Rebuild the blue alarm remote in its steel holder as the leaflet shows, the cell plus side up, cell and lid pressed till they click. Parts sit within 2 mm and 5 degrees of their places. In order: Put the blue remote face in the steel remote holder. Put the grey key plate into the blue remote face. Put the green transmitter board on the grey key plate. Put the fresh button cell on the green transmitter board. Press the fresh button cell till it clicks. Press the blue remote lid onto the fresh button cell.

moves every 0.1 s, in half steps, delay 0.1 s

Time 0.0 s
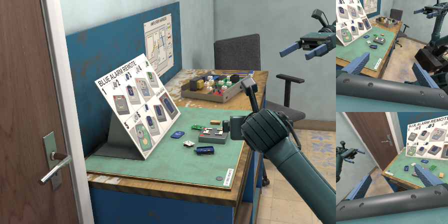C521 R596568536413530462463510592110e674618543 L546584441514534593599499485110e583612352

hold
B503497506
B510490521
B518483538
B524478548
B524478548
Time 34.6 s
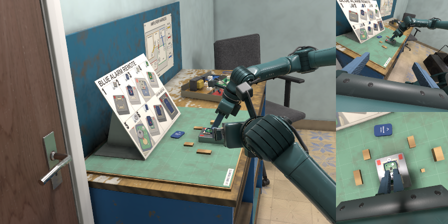C521 R532633547457589515533500594008e621583577 L537584435498534594600499503110e589612354

hold
R500496500500500498540
R500486500500500498540
R500472500500500500540
R496466502500502502540
R477470507502504504540
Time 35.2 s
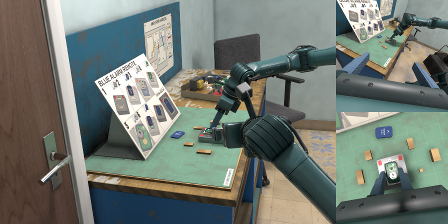C521 R532628548457589515534500594041e621581578 L537584435498534594600499503110e589612354

R452478516503508504533e467502488
R427494523503510506500e450510478
R410510530503512508500e441518469
R405518533505512509500
R405518533505512509500
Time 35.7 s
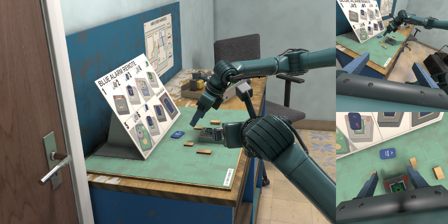C521 R514627553454586521542500591074e611584573 L537584435498534594600499503110e589612353

R422522527505510509500
R441526519503506506500
R466528512502504504500
R489526505
R500518502
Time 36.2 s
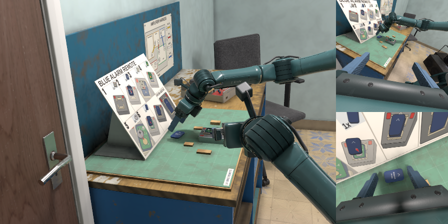C521 R498634559452584526548500588074e598588563 L537584435498534594600499503110e589612353

hold
hold
hold
R502514498500500500493
R502526496
R500526496
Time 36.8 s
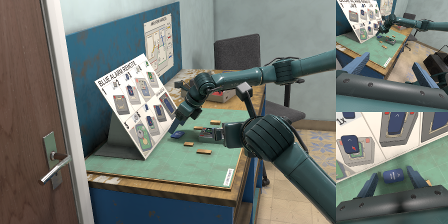C521 R499637558452584526548500588067e598590563 L537584435498534594600499503110e589612353

R500518498
R500510500
hold
hold
hold
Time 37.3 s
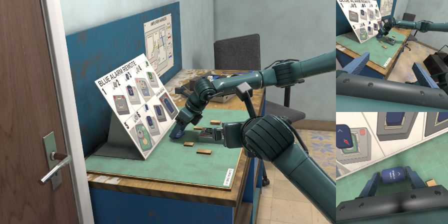C521 R498640558452583526548500588067e598591562 L537584435498534594600499503110e589612354

R500500502502500500485
hold
hold
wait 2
R500500498500500500493
R500500500500500500504
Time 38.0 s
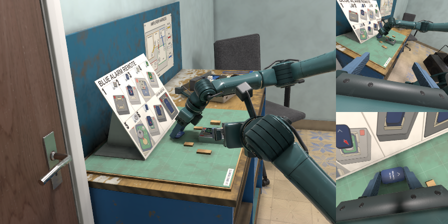C521 R498640558452583527548499588057e598591562 L537584435498534594600499503110e589612354

hold
hold
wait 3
R500488500
R502476498
R502458498498492500500
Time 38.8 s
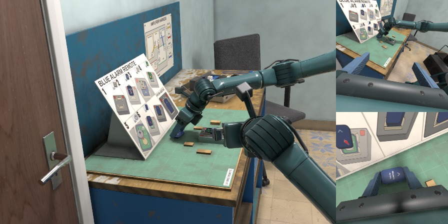C521 R498639558451583527548499588057e598590562 L537584435498534594600499503110e589612354

R504446497498480500500
R517456494500464500500
R529474489500450500500
R536488486498444500500
R538496486498440500500
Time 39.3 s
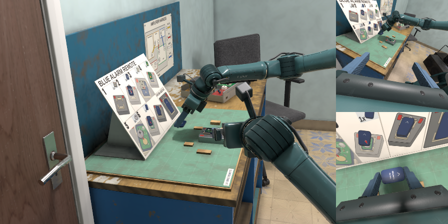C521 R502628557446583513524499597057e605585569 L537584435498534594600499503110e589612354

R540498487500438500500
R540500485500438500500
R540500485498440498500
R542502485500440498500
R542500485500438500500
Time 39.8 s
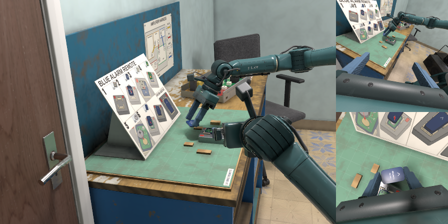C521 R515628552449583478461500592057e618581577 L537584435498534594600499503110e589612354

R542500483500438500500
R542500485500438498500
R540502485500438498500
R534502486500438500500
R530502487500442500500
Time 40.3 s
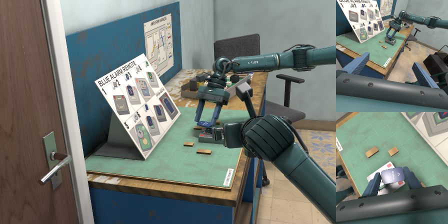C521 R525628548468583455419500558057e619581577 L537584435498534594600499503110e589612354

R527504489500460500500
R523510491500480498500
R515510496500492498500
R504508498
hold
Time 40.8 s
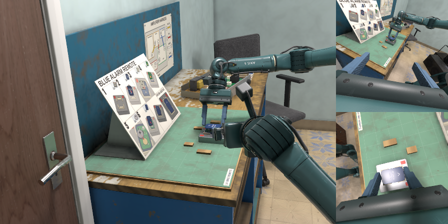C521 R532629546484583447405500530057e617582576 L537584435498534594600499503110e589612354

R500502502
hold
R500500500
hold
R500506498500498500500
R498510498500496500500
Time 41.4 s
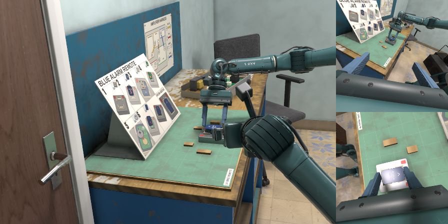C521 R532630546484583447405500530057e617582576 L537584435498534594600499503110e589612353

R498510498
hold
R500502500
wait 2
R500502500
R500506500
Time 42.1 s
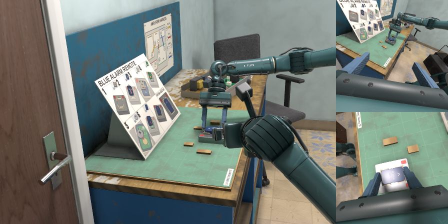C521 R532632546484583447404500528057e616583575 L537584435498534594600499503110e589612354

R500508500
R502510500
R502512500
R502514500
hold
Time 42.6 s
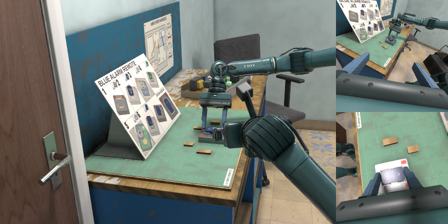C521 R532632545484583447404499528057e616583575 L537584435498534594600499503110e589612354

R500514500
hold
hold
R500506500
R500502500500500500510
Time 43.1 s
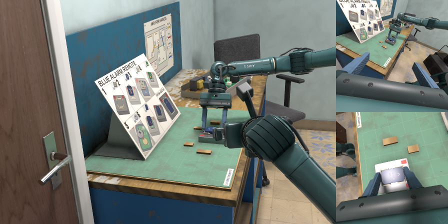C521 R532633545484583447404500528057e616584575 L537584435498534594600499503110e589612353

R500500500500500500509
hold
hold
hold
hold
R500492500500500500520
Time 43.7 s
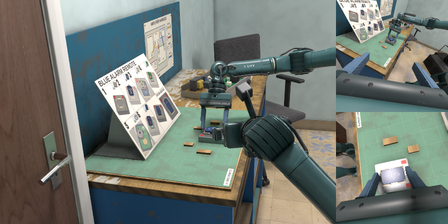C521 R532633545484583447404500528066e616584575 L537584435498534594600499503110e589612353

R500482500
R500470500
R502462500
R510450497
R523442491
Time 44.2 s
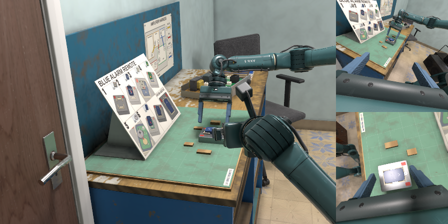C521 R533624545484583447404500528086e617580577 L537584435498534594600499503110e589612353

R545438481
R564442473
R570446470
R568452472
R557460477
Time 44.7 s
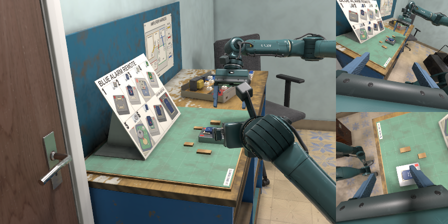C521 R547609539484584448404499528086e629573582 L537584435498534594600499503110e589612354

R544470483
R523484491
hold
R500500500498500498500
hold
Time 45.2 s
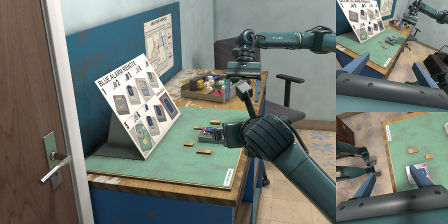C521 R555604536484584447404499528086e637567584 L537584435498534594600499503110e589612354

hold
hold
hold
hold
hold
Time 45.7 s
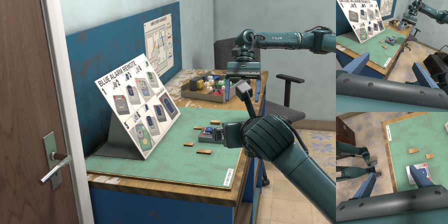C521 R555604537484583447404500528086e637567584 L537584435498534594600499503110e589612354

hold
hold
hold
hold
hold
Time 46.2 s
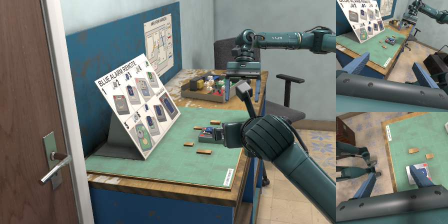C521 R555604537484583447404500528086e637567584 L537584435498534594600499503110e589612354

done
